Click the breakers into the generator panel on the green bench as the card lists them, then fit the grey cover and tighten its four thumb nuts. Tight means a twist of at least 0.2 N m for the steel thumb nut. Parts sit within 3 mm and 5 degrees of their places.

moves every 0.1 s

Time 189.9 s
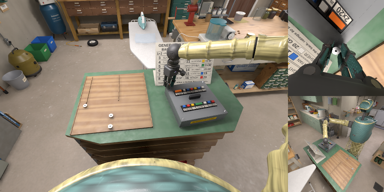C549 R539651411500600500420500440022e630553341 E499548

R500501499
hold
R500502500
R500503500499503500500
R500504500499521500500e501503500
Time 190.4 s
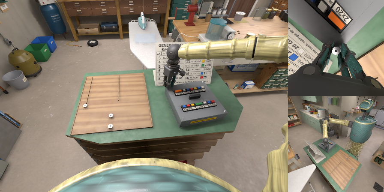C549 R539651411500600500417500445022e629553342 E499548

R500504500500540500500e500500500
R500504500500548500500e499497500
R500504500499550500500e497496501
R500504500499550500500e497495501
R500504500500550500500e497495501
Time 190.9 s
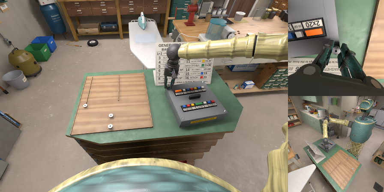C549 R539651411500600500405500532022e628551342 E499548

R500504500500550500500e497495501
R500504500500550500500e496494501
R500504500500550500500e497494500
R501504500500550500500e498495500
R501504499500550500500e496494501
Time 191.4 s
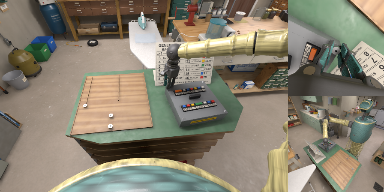C549 R539651411500600500471500596022e627547342 E499548

R501504499500550500500e496493501
R500504499500551500500e497493500
R500504499500551500500e495492501
R500504499500550500500e494492501
R500504499499551500500e494492501
